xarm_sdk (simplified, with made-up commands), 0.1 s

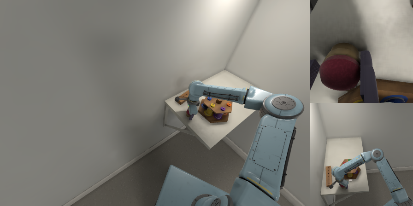R 541 220 22, 0 0 -100, 91 41 0, 61. Base. Camera 10 218 656, 59 28 -76, 43 -90 0
arm.set_servo_cartesian([540.9, 220.2, 22.3, 179.9, 0.0, 114.3])
arm.set_gripper_position(715)
base.move(0.0, 0.0, 0.0)

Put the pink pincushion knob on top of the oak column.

arm.set_servo_cartesian([541.3, 219.3, 22.3, 180.0, 0.0, 114.3])
arm.set_gripper_position(243)
